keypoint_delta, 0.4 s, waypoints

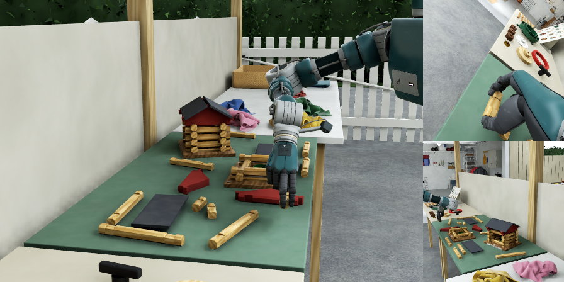R 190 451 1270, 0 100 -1, -21 -1 -98, 47, tips 15 15 124, 24 70 125, 6 84 126, -10 42 57, -22 42 51. Base. Camera 524, 0 23 97, 100 1 0

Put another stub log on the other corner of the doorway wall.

R510488621499499487505500516t499520496i499500499m501481496r499501499l500500500 B500500500
